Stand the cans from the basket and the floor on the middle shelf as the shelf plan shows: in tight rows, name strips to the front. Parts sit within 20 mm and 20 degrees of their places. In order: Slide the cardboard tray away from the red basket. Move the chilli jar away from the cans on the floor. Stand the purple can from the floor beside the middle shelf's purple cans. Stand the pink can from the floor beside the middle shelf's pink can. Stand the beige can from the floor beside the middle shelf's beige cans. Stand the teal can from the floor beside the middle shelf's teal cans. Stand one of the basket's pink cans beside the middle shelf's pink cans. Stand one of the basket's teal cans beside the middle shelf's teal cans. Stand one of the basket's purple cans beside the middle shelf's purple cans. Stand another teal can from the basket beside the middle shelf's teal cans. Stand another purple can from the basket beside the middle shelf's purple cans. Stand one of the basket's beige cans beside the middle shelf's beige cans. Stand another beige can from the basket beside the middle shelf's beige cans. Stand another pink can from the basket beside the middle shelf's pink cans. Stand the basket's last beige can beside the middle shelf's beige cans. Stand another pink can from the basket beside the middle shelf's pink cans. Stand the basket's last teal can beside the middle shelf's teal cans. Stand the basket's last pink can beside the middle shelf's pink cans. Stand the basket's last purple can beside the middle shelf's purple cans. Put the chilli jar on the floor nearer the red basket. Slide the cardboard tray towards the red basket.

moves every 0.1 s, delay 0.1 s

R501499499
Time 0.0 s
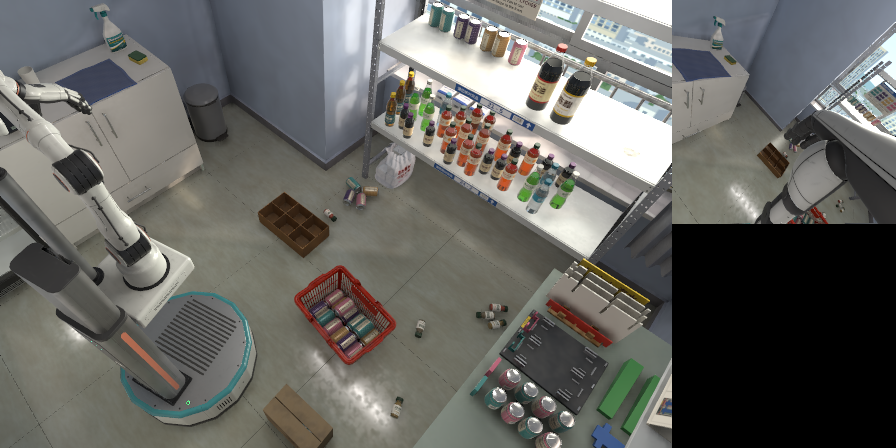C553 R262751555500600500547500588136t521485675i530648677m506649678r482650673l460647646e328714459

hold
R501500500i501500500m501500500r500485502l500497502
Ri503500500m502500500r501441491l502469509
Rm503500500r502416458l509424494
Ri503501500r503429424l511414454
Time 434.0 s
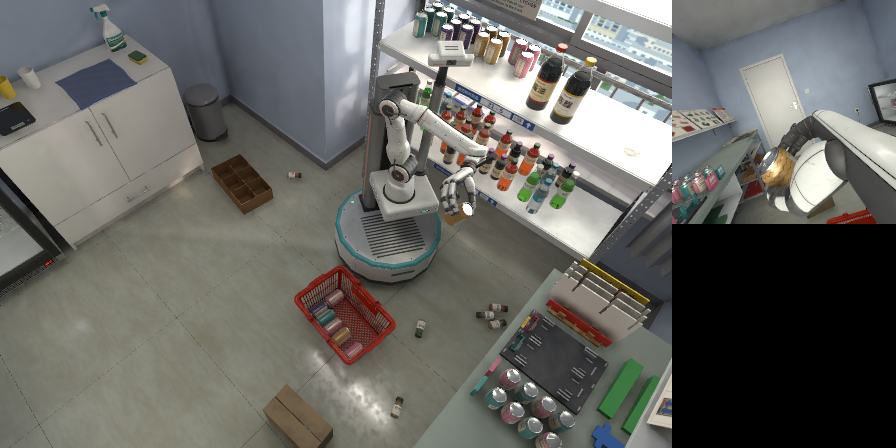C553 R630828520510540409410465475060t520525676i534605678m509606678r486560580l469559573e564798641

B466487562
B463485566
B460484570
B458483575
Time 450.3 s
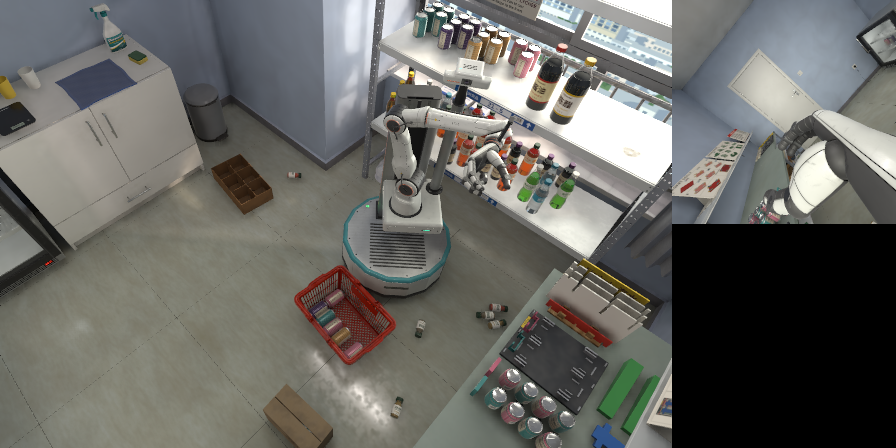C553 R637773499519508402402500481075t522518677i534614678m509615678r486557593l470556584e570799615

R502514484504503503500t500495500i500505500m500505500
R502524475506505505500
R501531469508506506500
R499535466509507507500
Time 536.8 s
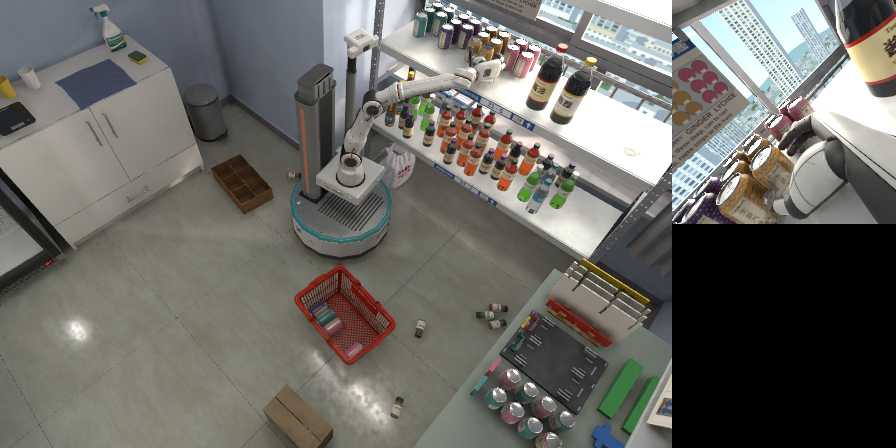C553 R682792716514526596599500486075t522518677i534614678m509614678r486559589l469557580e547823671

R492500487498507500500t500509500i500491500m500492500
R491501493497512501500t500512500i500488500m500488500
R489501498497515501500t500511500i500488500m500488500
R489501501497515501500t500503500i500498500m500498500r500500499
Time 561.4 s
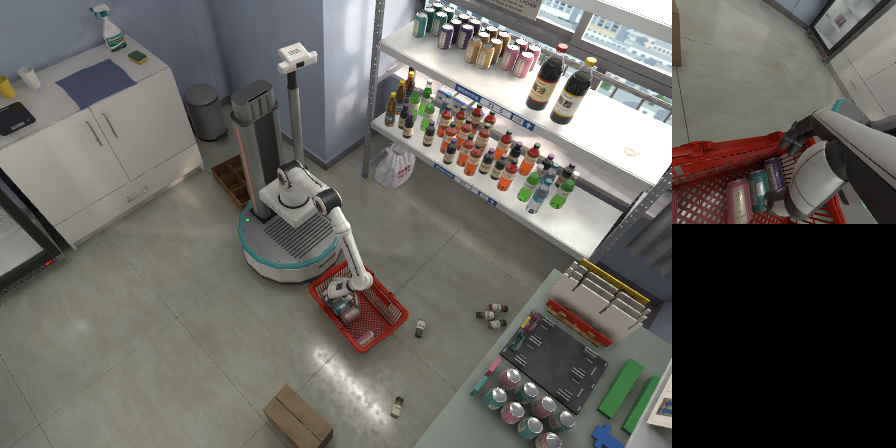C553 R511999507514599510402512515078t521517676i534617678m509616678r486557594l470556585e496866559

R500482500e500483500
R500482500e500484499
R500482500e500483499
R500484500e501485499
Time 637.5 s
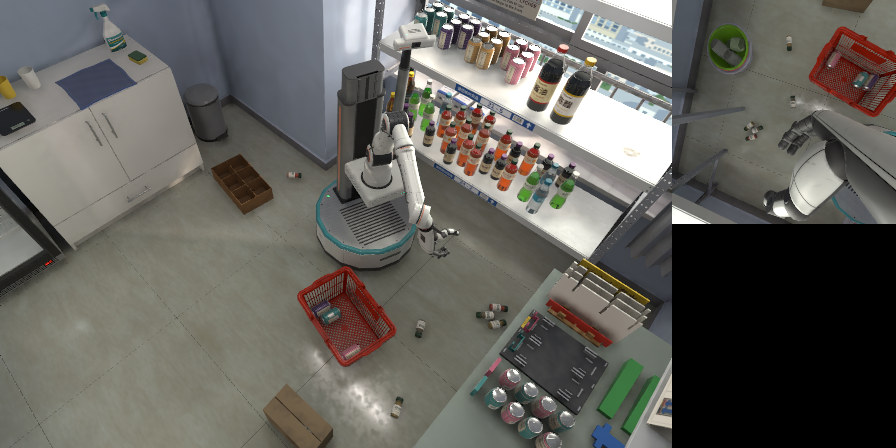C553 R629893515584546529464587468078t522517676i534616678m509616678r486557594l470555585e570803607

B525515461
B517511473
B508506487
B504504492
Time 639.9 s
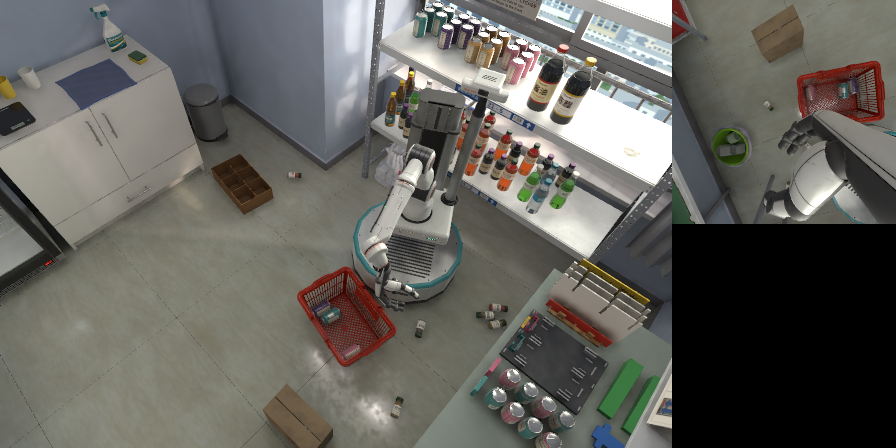C553 R576893450584546470451587497079t522516676i534616678m509616678r486557594l470555585e587803560

R484526505508505503500
R480532506509507504500
R478536508510508505500
R477537510510508506500
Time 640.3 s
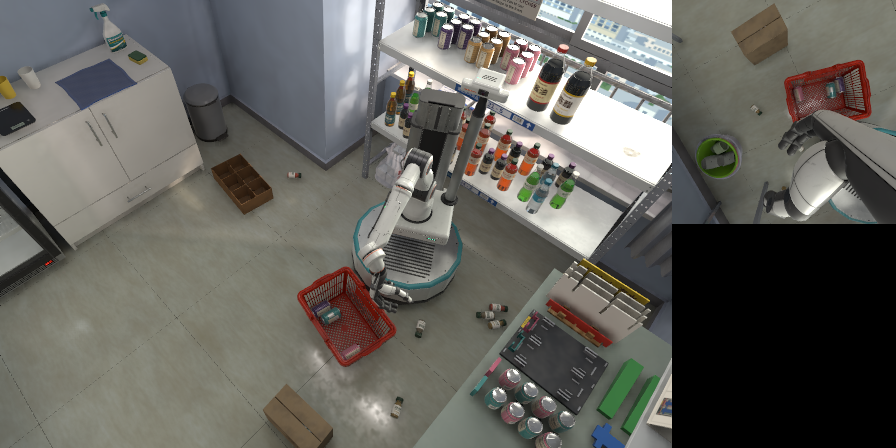C553 R568906452579553469448584512079t522517676i534616678m509616678r486557594l470555585e584806555

R477537512510508506500
R477537514511509506500
R478535514510508507500
R478535515510508508500
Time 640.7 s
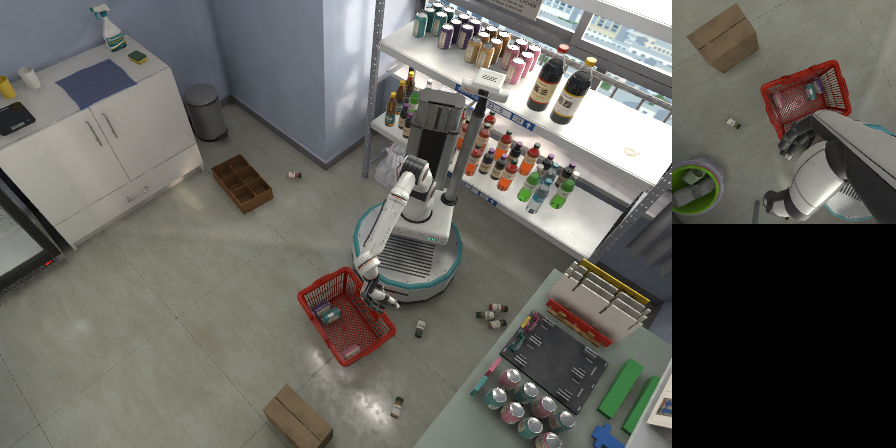C553 R558923457570564469444577532079t522517676i534616678m509616678r486557594l470555585e580810549

R478535517510508508500
R477534517509508508500
R477533518509508509500
R477533519509508509500
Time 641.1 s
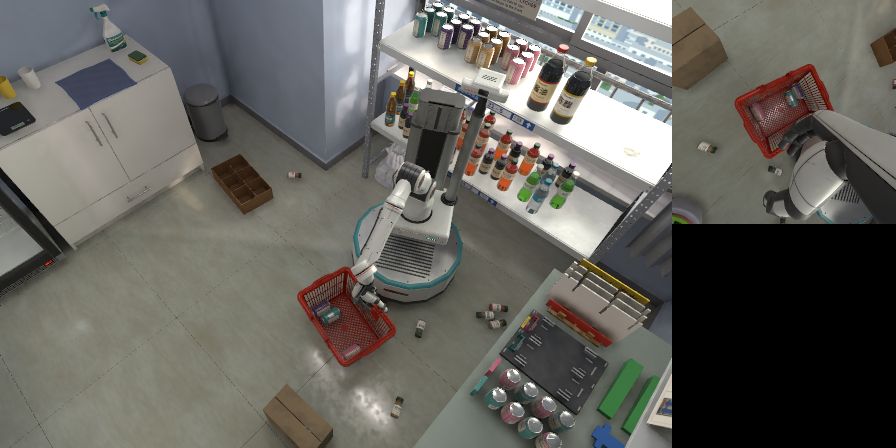C553 R547940464559575471442565549079t522516676i534616678m509616678r486557594l470555585e576815544

R478532520508507509500
R478532520508507509500
R478532521508507510500
R478531521507507510500
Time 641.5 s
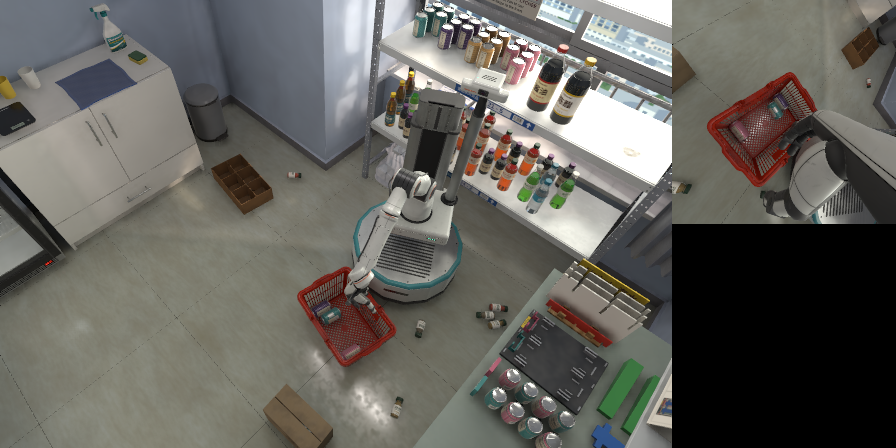C553 R536955473546585475441550563079t522517676i534616678m509616678r486557594l470555585e573820540

R478531521507506510500
R479531520507506510500
R479530520506506511500
R480530519505505511500
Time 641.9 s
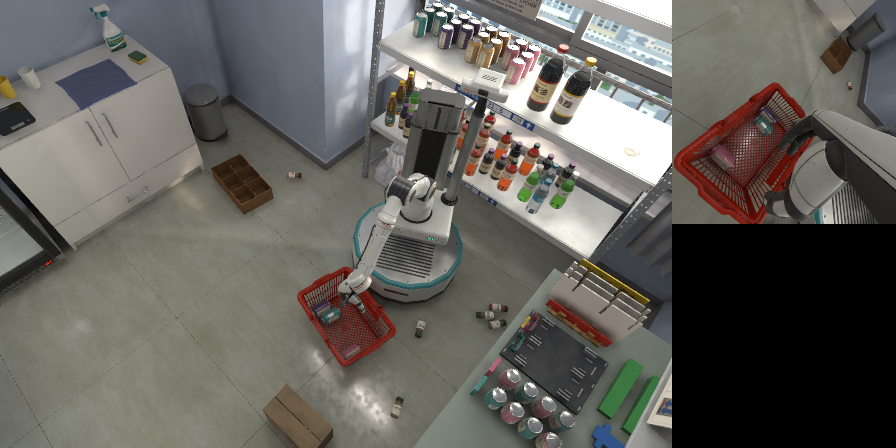C553 R525969482532593481441535573079t522516676i534616678m509616678r486557594l470555585e569827536

R481530519504505510500
R482530518503504510500
R482530517503504510500
R483531515503504510500
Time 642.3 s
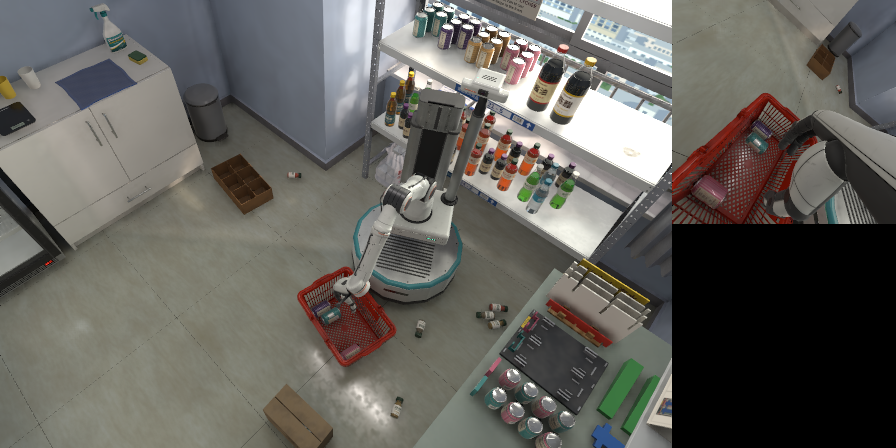C553 R516983491517597484442523578079t522517676i534616678m509616678r486557594l470555585e564835531

R485531513502503509500
R487531513501502508500
R488532511500502507500
R490533509500502507500
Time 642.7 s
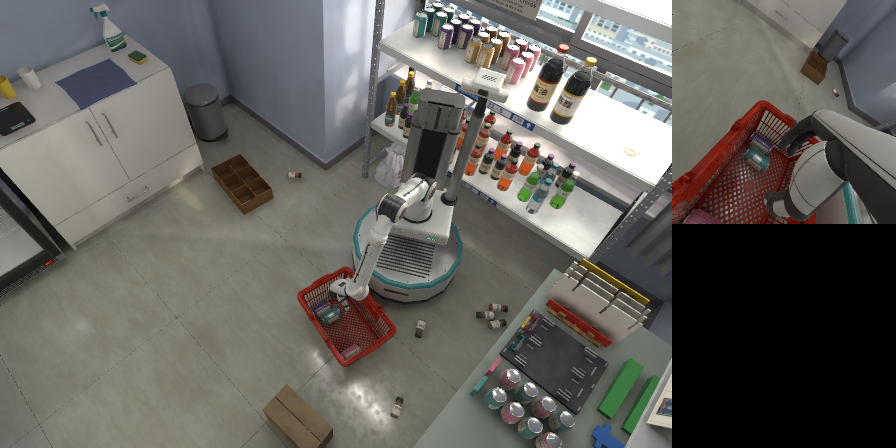C553 R509997496506599486444514581079t522517676i534616678m509616678r486557594l470555585e560845527

R491535508500502506500
R492535506500501505500
R493535504500501504500
R494537503499501504500
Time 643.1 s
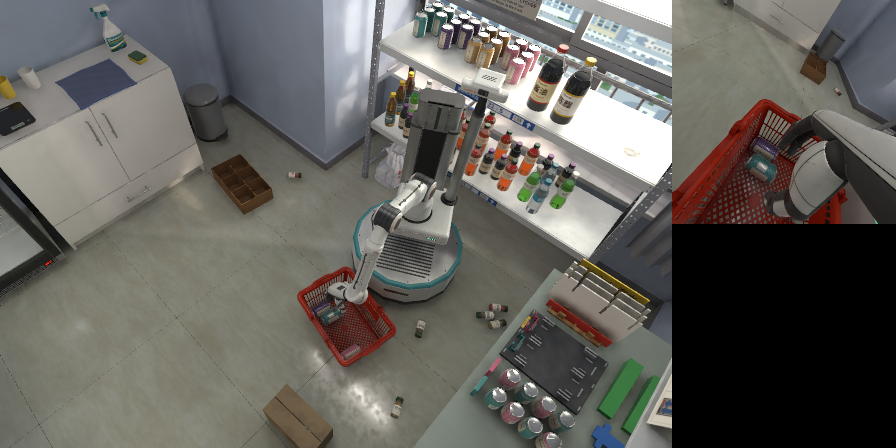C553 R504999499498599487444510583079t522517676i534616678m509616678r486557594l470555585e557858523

R495538502
R497538501
R498539500500500501500
R498538499
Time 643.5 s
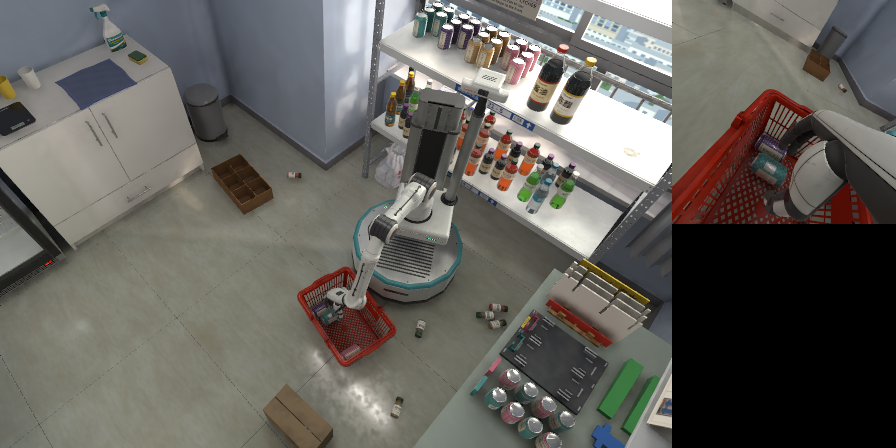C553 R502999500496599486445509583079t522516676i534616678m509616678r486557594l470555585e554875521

R498531499
R499522499
R500510499
hold
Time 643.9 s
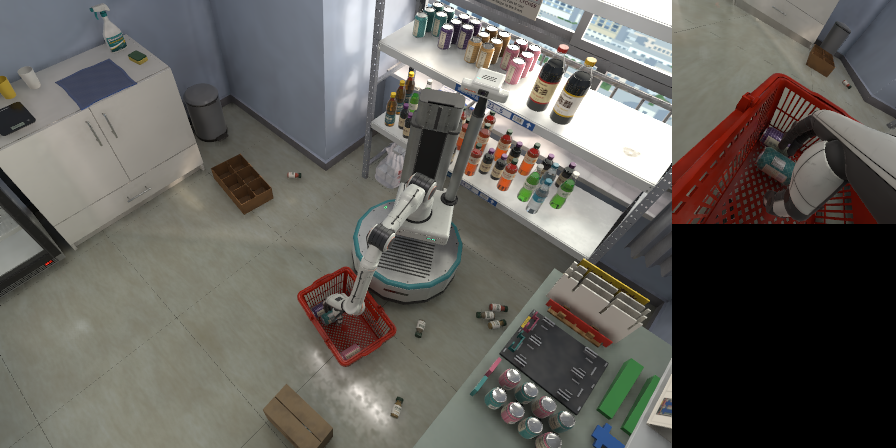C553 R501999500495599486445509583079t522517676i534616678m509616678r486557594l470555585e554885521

hold
hold
R495506506
R490514512
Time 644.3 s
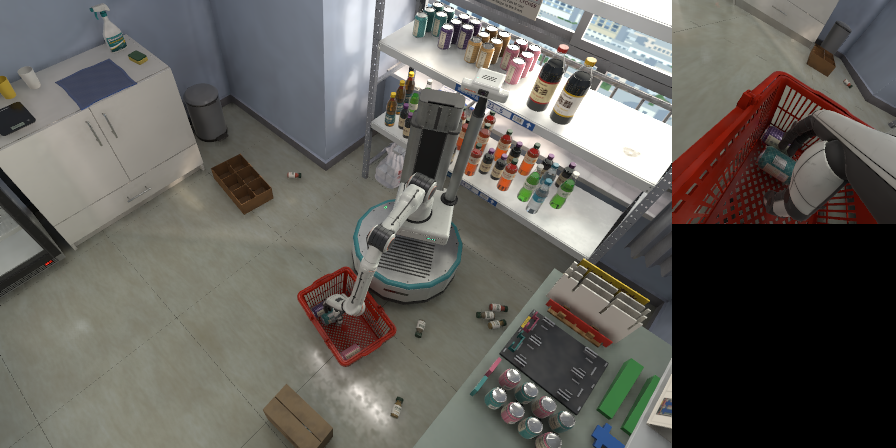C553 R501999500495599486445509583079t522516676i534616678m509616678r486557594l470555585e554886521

R488521515
R488522512
R493523508
R497523502
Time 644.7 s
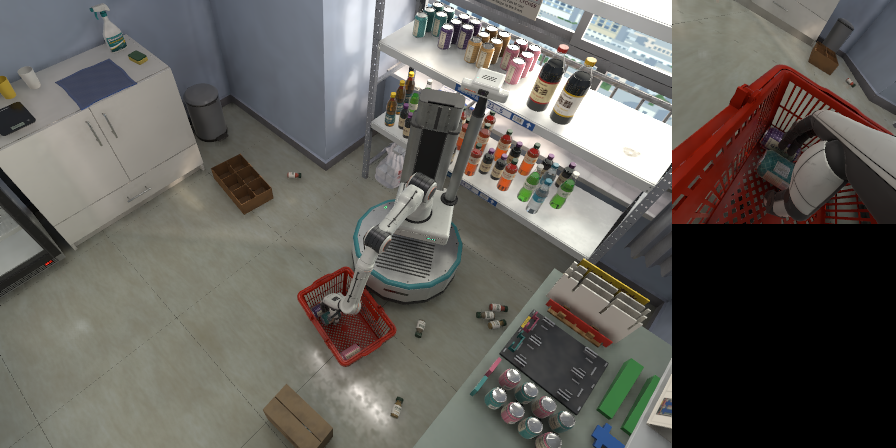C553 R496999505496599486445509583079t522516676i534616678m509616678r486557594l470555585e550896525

R501520497
R504515494
R506511493
R506510493
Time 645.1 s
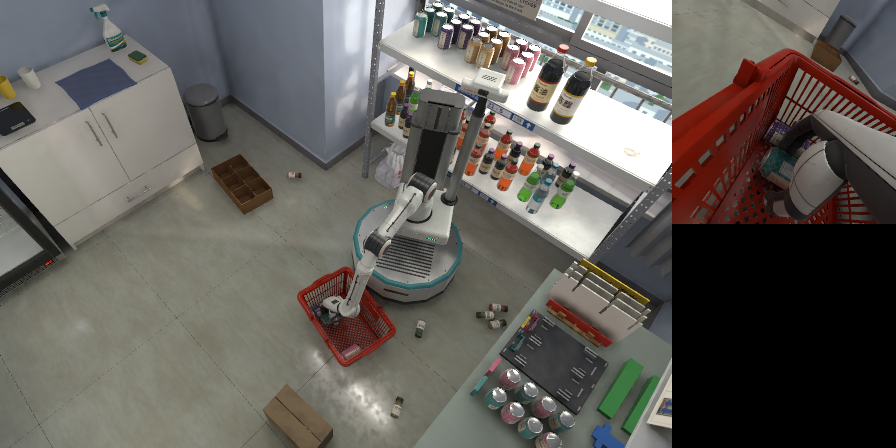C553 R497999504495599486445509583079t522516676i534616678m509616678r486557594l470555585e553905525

R505509494
R504509495
R503508496m500501500
R502507498
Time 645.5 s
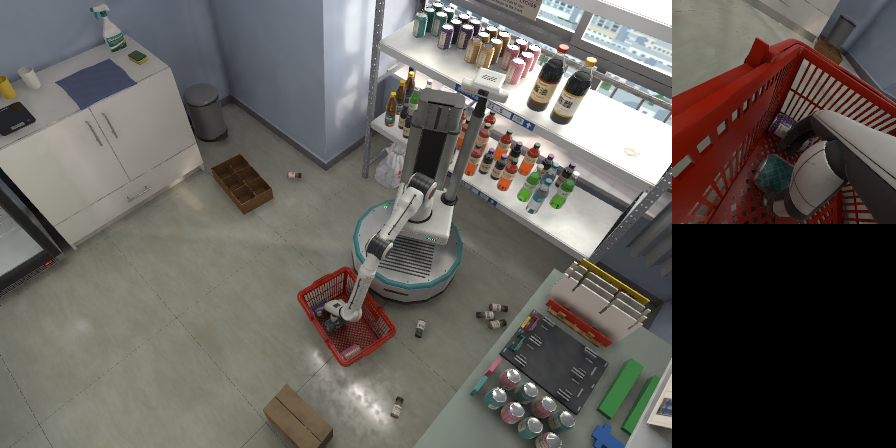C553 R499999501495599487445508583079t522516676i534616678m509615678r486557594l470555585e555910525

R501506498
R501506498t500504500i500497500m500498500
R501506497t500509500i500492500m500492500
R502506497t500512500i500488500m500488500
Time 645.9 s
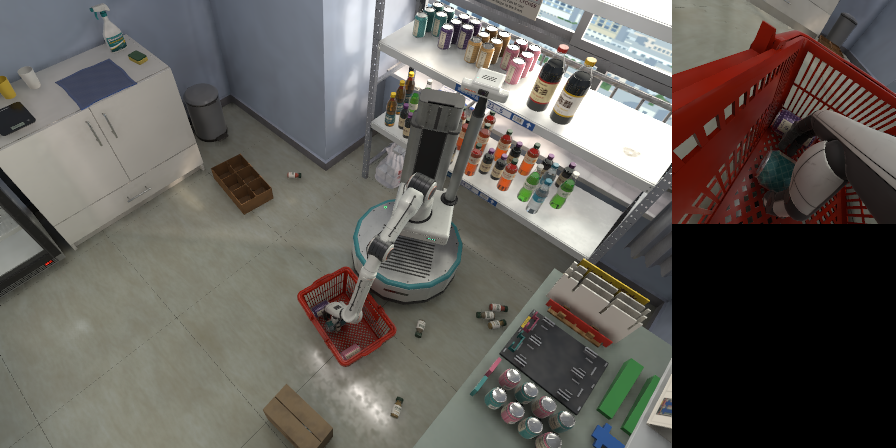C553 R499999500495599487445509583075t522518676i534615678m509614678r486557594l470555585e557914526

Rt500499500i500488500m500488500
Rt500501500i500501500m500501500r500500499
Rt501514498i499498499m500499498r500500497l500501497
Rt502529495i499495498m500495497r500500496l501500496
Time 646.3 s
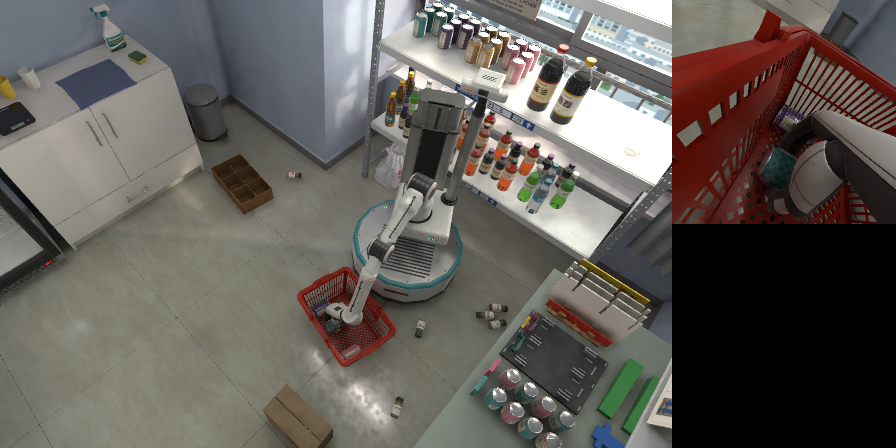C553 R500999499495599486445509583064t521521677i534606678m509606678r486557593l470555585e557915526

Rt502529494i498487497m500488496r500500496l501500496
R500499500t501529494i498481497m500483496r500500496l501501496
Rm499482496r500500496l501501496
Rr500501496
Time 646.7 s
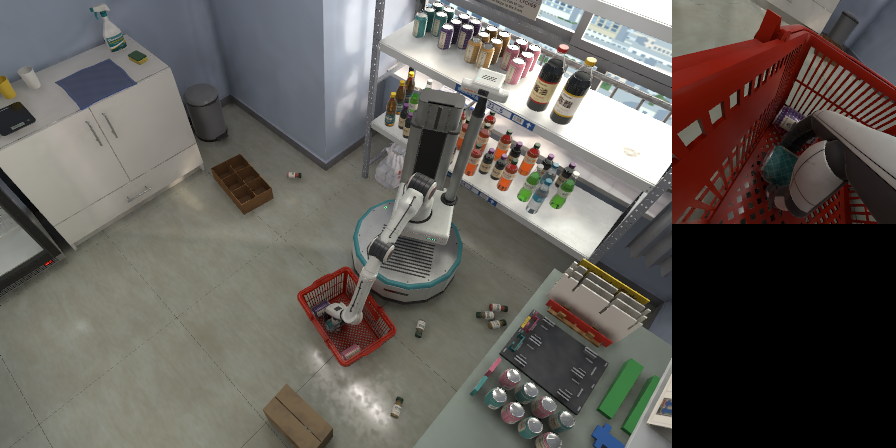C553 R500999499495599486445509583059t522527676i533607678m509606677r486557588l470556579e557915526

Ri499483497m499484496r500501496l500501497
Rt502530494r499501496l500501497
hold
Rr499501497l500501497
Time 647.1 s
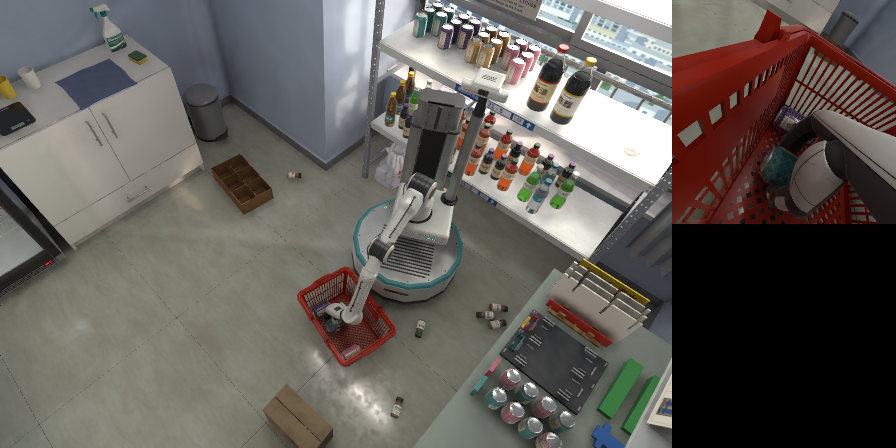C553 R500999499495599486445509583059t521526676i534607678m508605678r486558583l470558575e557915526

hold
hold
R499492500r500502498l500501499
R499484500
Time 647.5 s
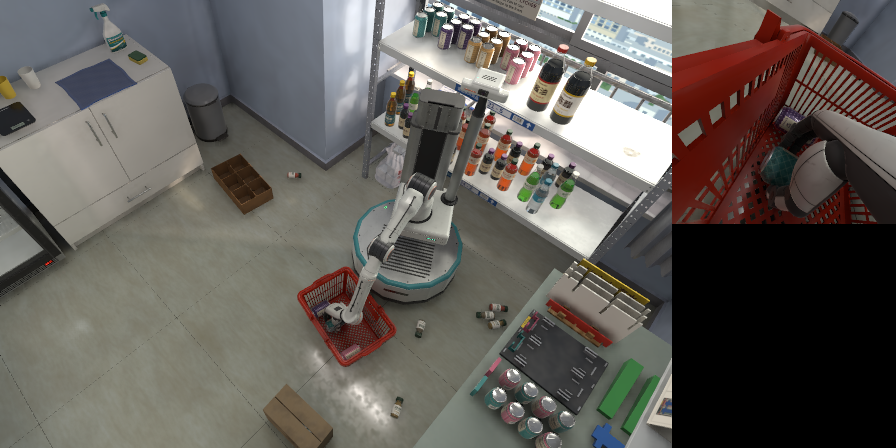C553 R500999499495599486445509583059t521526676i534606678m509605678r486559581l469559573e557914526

R498477500
R499472502
R500463502
R502454502
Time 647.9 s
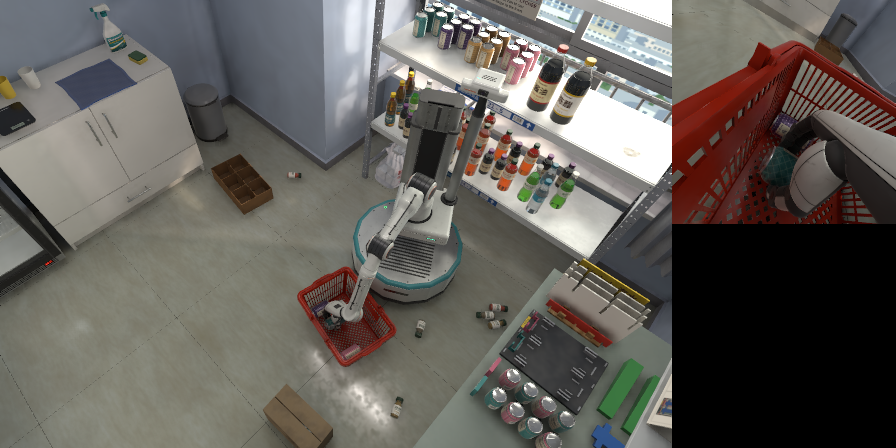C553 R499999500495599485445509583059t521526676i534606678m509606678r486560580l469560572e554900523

R502447502
R503445501
R503446501
R504446501501500500500
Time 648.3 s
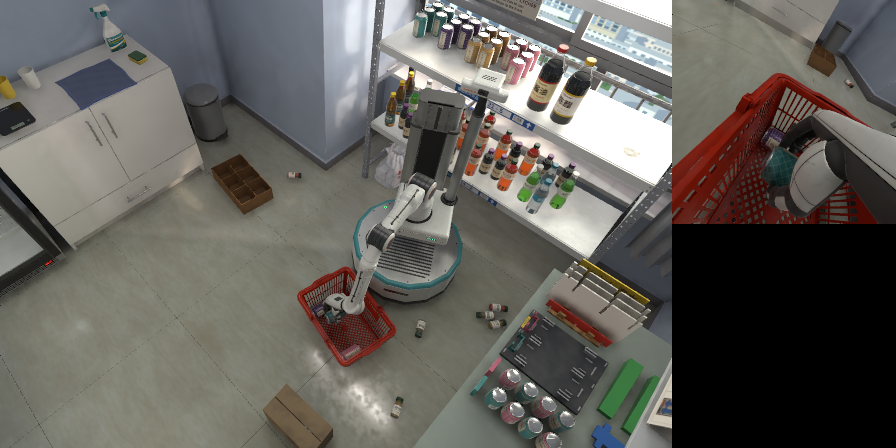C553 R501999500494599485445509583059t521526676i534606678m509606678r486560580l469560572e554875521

R504450497501498501500
R505452493502497501500
R507450489502496502500
R510449485502494504500
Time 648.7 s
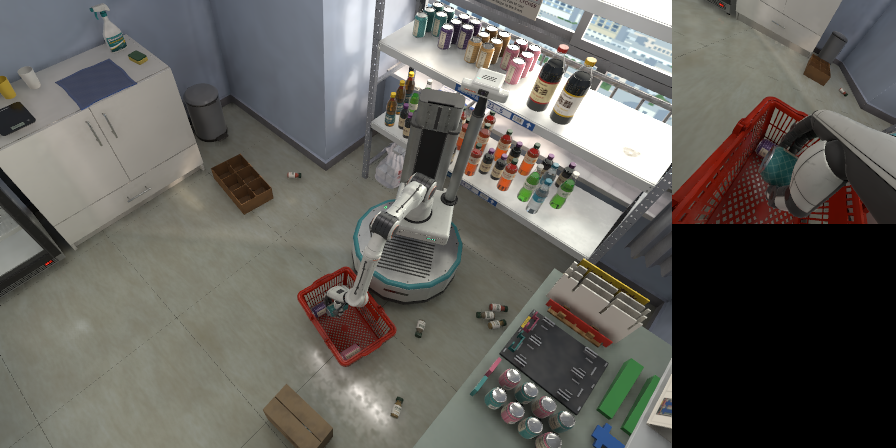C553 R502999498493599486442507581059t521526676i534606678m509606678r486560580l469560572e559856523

R512449481502493505500
R512450480503492506500
R513450479502492506500
R515450479502492506500
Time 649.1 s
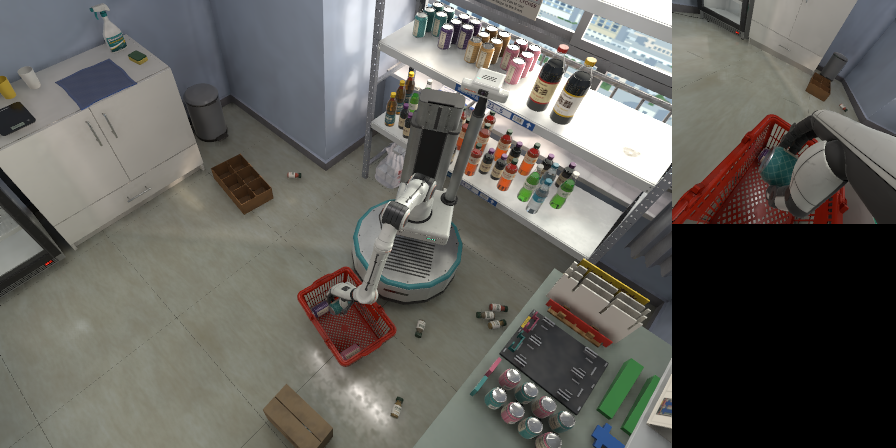C553 R507993490486598488432499574059t521525676i534606678m509605678r486560580l469560572e570841524

R516451478501491507500
R518452478501491508500
R519452478500492508500
R520452479500492508500
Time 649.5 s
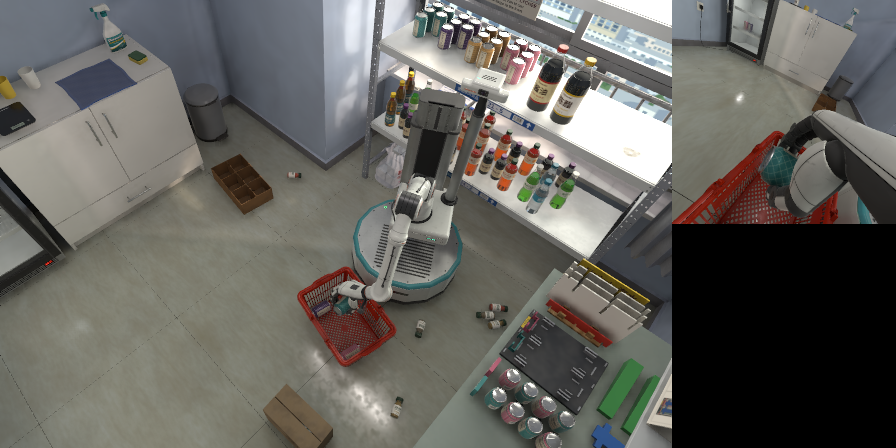C553 R514972481476596487424490564059t521525676i534606678m509605678r486560580l469560572e581829527

R521454480500492508500
R522454480499491508500
R523454480498491508500
R524454482498492508500
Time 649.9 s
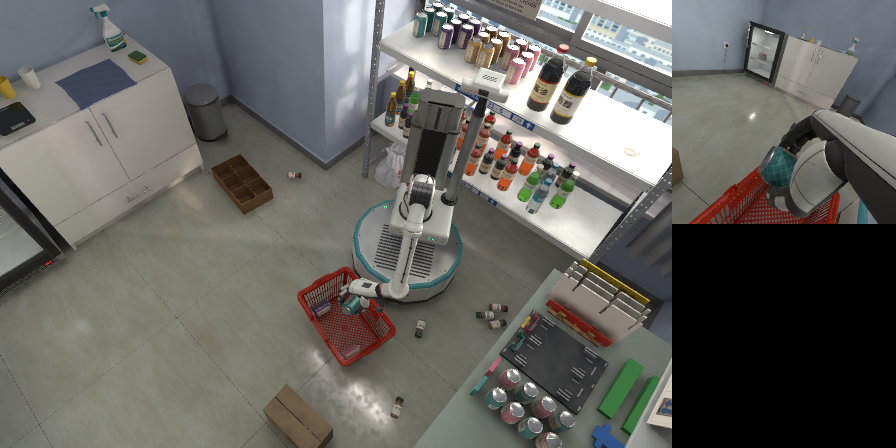C553 R523951471466592482418481554059t521525676i534606678m509605678r486560580l469560572e592819533

R526454483498492508500
R526454484497492508500
R526456486496493508500
R527455487496493508500
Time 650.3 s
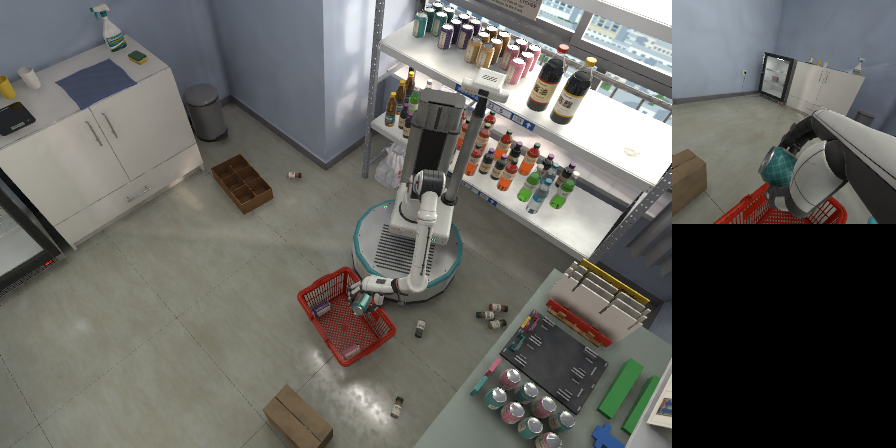C553 R534931463458587474415472544059t521525676i534606678m509605678r486560580l469560572e601811541

R528456489496493508500
R530455489495492508500
R530456491495493508500
R529456493494493507500
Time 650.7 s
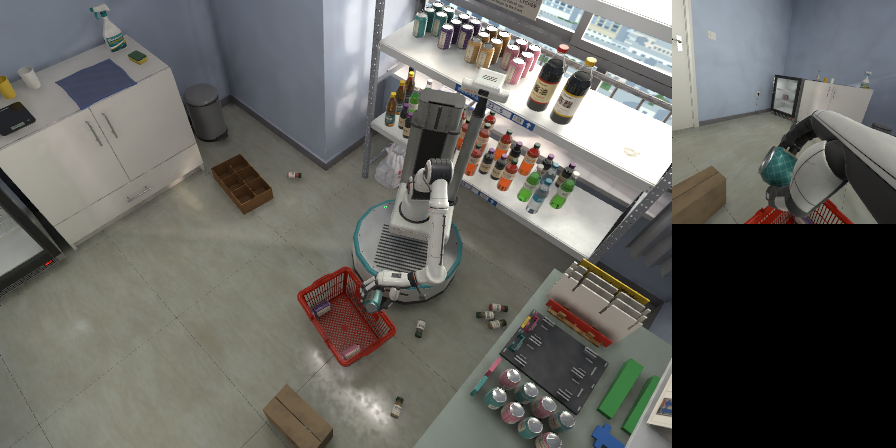C553 R547911458451579463414464537059t521525676i534606678m508605678r486560580l469560572e607805551

R530456495494493507500
R532455497493493507500
R531457499493493507500t503532493i498485497r500501499
R531457500492493507500
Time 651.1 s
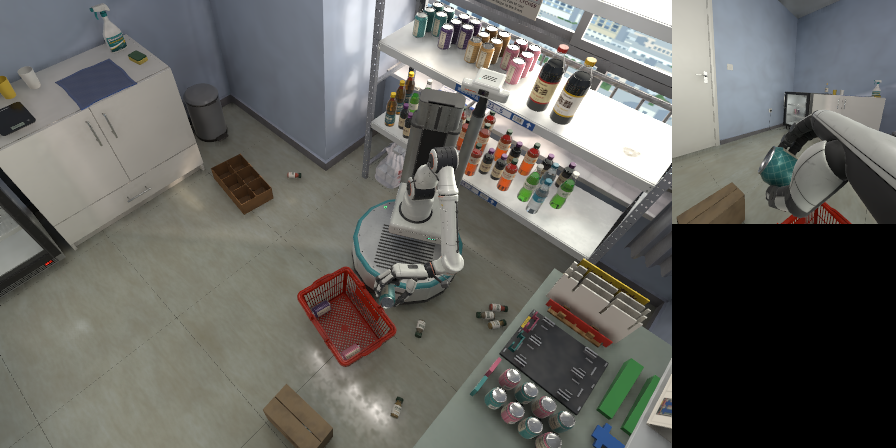C553 R560891455447569450415458531059t521525676i534606678m508605678r486560580l469560572e611800562

R532457502491493506500
R532457505491493505500
R531457507491493505500
R531458509491494505500
